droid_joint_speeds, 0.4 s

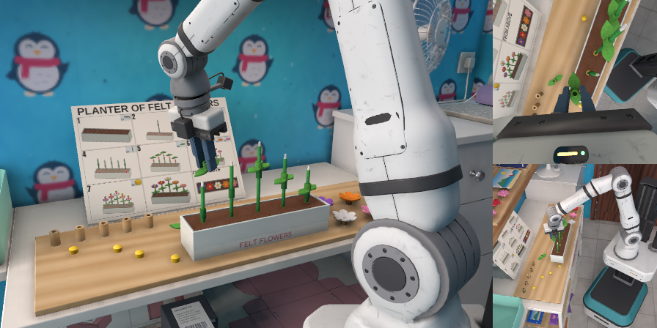R joints 48 14 110 -18 55 93, 331 -386 192, -16 -20 -97, -75 66 -1, 20. Torso joints 395. Base. Camera 269 420 454, -2 -95 -31, -100 2 1

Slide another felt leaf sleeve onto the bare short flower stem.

[-0.04, -0.04, 0.02, 0.00, 0.02, 0.01, 0.82, 0.000, 0.000, 0.000, 0.000]
